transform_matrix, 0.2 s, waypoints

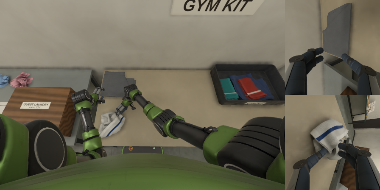R 376 178 69, -59 57 -57, -41 40 82, 29, tips 0 -24 146, 12 23 147, -12 22 147. L 498 303 163, 74 -20 -64, -63 11 -77, 46, tips 0 32 145, 12 -31 147, -12 -31 147. Base. Head 0 64. Camera 95 2 968, 44 0 -90, 0 -100 0
right matrix: -0.700 -0.408 -0.586 0.376 -0.714 0.402 0.572 0.178 0.002 0.819 -0.573 0.069; gripper: 0.029; thumb: 0.000 -0.024 0.146; index: 0.012 0.023 0.147; middle: -0.012 0.022 0.147
left matrix: -0.230 -0.630 0.742 0.498 -0.972 0.115 -0.204 0.303 0.043 -0.768 -0.639 0.163; gripper: 0.046; thumb: 0.000 0.032 0.145; index: 0.012 -0.031 0.147; middle: -0.012 -0.031 0.147
base: 0.000 0.000 0.000
head: -0.001 1.117

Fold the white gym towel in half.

right matrix: -0.700 -0.408 -0.586 0.374 -0.714 0.402 0.572 0.179 0.002 0.819 -0.573 0.072
left matrix: -0.230 -0.630 0.742 0.498 -0.972 0.115 -0.203 0.303 0.043 -0.768 -0.639 0.162; index: 0.012 -0.032 0.147
